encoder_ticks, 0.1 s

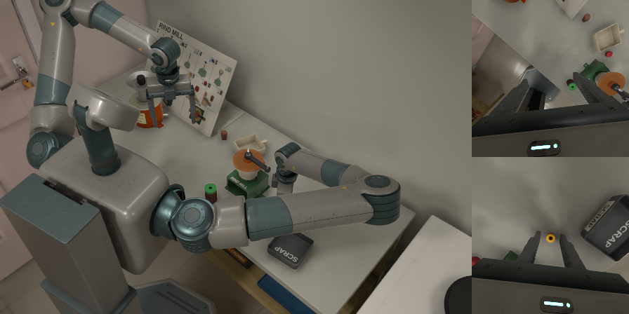R joints 104 57 -123 128 -97 69 -40, 463 -299 17, 0 0 -100, -94 -34 0, 47. L joints 130 29 -107 126 -59 75 -54, 424 96 270, 0 1 -100, 63 -77 0, 111. Torso joints 645. Base. Camera -386 -627 1217, 59 36 -72, 51 -86 0
3226,2694,654,3505,941,2830,1597,47,3532,2382,827,3482,1378,2897,1436,111,645,0,0,2048

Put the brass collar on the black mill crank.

3222,2693,654,3504,936,2828,1598,47,3532,2382,826,3483,1378,2896,1436,111,645,0,0,2048
